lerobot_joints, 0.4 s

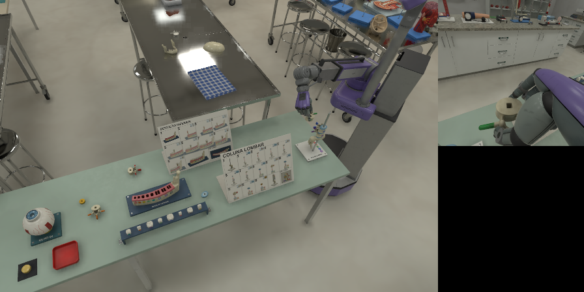R joints -67 105 145 43 -87 -22, 147 640 354, -48 -12 -87, -24 97 0, 26, tips 15 13 122, 16 76 123, 7 32 70, -8 29 64, -17 31 57. Torso joints 606. Base. Camera -82 1839 1390, 36 -53 -76, -81 -59 3
{"j1.pos": -67.3, "j2.pos": 105.3, "j3.pos": 145.2, "j4.pos": 42.7, "j5.pos": -86.8, "j6.pos": -22.0, "grip.pos": 28, "thumb_x.pos": 15.2, "thumb_y.pos": 13.1, "thumb_z.pos": 122.3, "index_x.pos": 15.7, "index_y.pos": 75.9, "index_z.pos": 122.9, "middle_x.pos": 6.6, "middle_y.pos": 32.3, "middle_z.pos": 69.7, "ring_x.pos": -7.6, "ring_y.pos": 29.0, "ring_z.pos": 64.1, "little_x.pos": -17.3, "little_y.pos": 30.6, "little_z.pos": 56.7, "t1.pos": 606.4, "forward.pos": 0.0, "left.pos": 0.0, "turn_left.pos": 0.0}

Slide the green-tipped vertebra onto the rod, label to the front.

{"j1.pos": -71.0, "j2.pos": 108.5, "j3.pos": 172.0, "j4.pos": 46.7, "j5.pos": -98.0, "j6.pos": -28.4, "grip.pos": 12, "thumb_x.pos": 16.4, "thumb_y.pos": 34.3, "thumb_z.pos": 118.2, "index_x.pos": 17.9, "index_y.pos": 52.3, "index_z.pos": 118.6, "middle_x.pos": 6.6, "middle_y.pos": 31.9, "middle_z.pos": 70.4, "ring_x.pos": -7.8, "ring_y.pos": 29.2, "ring_z.pos": 63.2, "little_x.pos": -16.7, "little_y.pos": 30.7, "little_z.pos": 57.6, "t1.pos": 606.4, "forward.pos": 0.2, "left.pos": 0.0, "turn_left.pos": 0.0}
